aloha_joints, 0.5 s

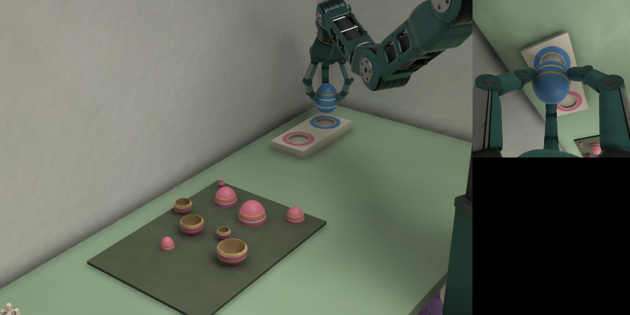R joints 7 43 64 -13 -68 -160, 659 -99 106, 1 0 -100, -89 46 0, 51, tips 0 -34 152, 29 17 152, -29 17 152. Torso joints 707. Base. Camera -865 879 869, 80 -38 -46, -44 -90 -3
[0.131, 0.750, 1.110, -0.231, -1.195, -2.787, 0.34, 0.000, -0.034, 0.152, 0.029, 0.017, 0.152, -0.029, 0.017, 0.152, 0.707, 0.000, 0.000, 0.000]

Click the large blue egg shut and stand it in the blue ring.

[0.122, 0.734, 0.987, -0.258, -1.068, -2.744, 0.24, 0.000, -0.026, 0.150, 0.020, 0.009, 0.149, -0.021, 0.008, 0.148, 0.708, 0.000, 0.000, 0.000]
